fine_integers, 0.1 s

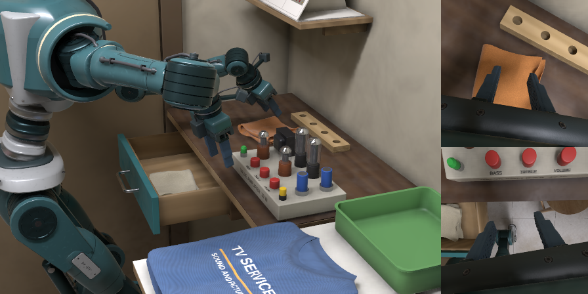R 342 -260 906, 26 3 -97, 7 -100 -1, 60. L 644 22 873, 60 11 -79, 16 -99 -1, 43. Base. Camera -286 -1537 1567, 40 82 -41, 90 -44 -1
34161,-25984,90556,-30956,-1145,-4070,6042,64401,2171,87275,-29074,-2274,-9809,4265,0,0,0

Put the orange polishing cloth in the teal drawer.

34162,-25978,90562,-30961,-1143,-4072,6042,64103,4791,87207,-29662,-2515,-9314,4265,-1,-14,1
